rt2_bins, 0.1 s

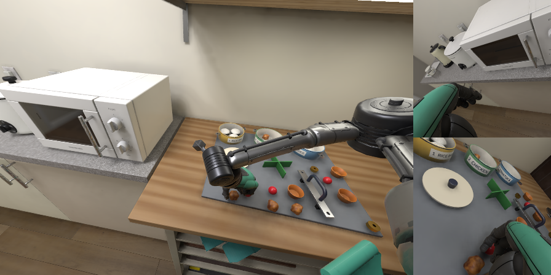R 365 -238 44, 0 0 -100, 22 -98 0, 28, tips 15 17 124, 15 77 125, 6 43 74, -9 40 65, -22 39 59. L 418 331 313, 0 0 -100, -98 -17 0, 96, tips 15 12 123, 21 -106 124, 4 -106 125, -13 -107 122, -28 -104 102. Base. Camera 151 -34 458, 74 -32 -59, -36 -93 5

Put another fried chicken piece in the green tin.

0 128 128 125 128 128 128 179 128 128 128 128 128 128 128 128 128 128 128 128 128 128 128 128 128 128 128 128 128 0 128 128 128 128 128 128 128 128 128 128 128 128 128 128 128 128 128 128
